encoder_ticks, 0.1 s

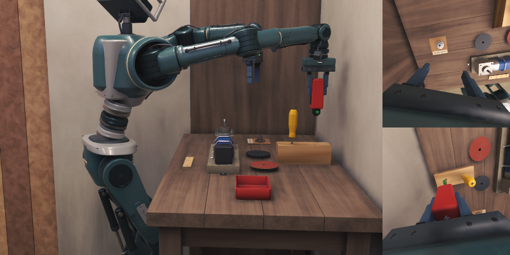R joints 106 30 -108 36 -74 95 -57, 620 -364 263, 1 1 -100, -87 48 0, 42. L joints 107 -4 -104 39 112 -94 -10, 583 4 278, 0 -1 -100, -78 -62 0, 78. Torso joints 434. Base. Camera -495 -1704 448, 41 89 -18, 91 -42 0
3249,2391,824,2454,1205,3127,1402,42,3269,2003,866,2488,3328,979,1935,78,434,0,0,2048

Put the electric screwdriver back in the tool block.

3236,2404,824,2478,1202,3108,1412,32,3270,2006,866,2493,3328,980,1937,78,434,0,0,2048
